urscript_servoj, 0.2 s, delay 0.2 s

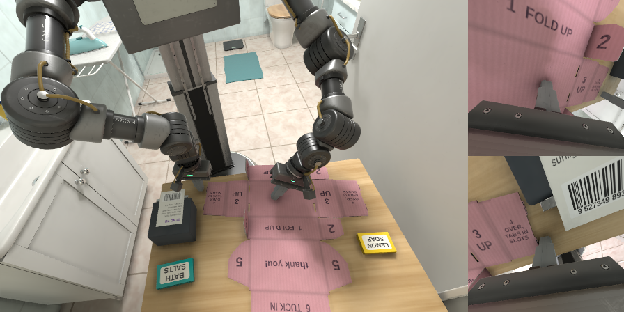R joints 71 13 -124 97 -54 -23 20, 390 -124 21, 1 0 -100, -45 -89 -1, 0. L joints 49 16 -66 53 -65 -9 -93, 526 91 16, -8 -46 -89, -38 -81 45, 0. Torso joints 868. Base. Camera 835 -93 645, -63 15 -76, 36 92 -12
servoj([1.2471, 0.2225, -2.1623, 1.6991, -0.9396, -0.3973, 0.3455]) # right
rq_move(255) # right
servoj([0.8579, 0.2731, -1.1507, 0.9315, -1.1402, -0.1610, -1.6221]) # left
rq_move(255) # left
set_torso([0.868])
set_base([0.000, 0.000, 0.0000])

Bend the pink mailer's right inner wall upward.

servoj([1.2485, 0.2169, -2.1641, 1.6704, -0.9357, -0.3700, 0.3106]) # right
rq_move(254) # right
servoj([0.8509, 0.2583, -1.1591, 0.9002, -1.1221, -0.1518, -1.6412]) # left
rq_move(254) # left
set_base([0.000, 0.000, 0.0001])
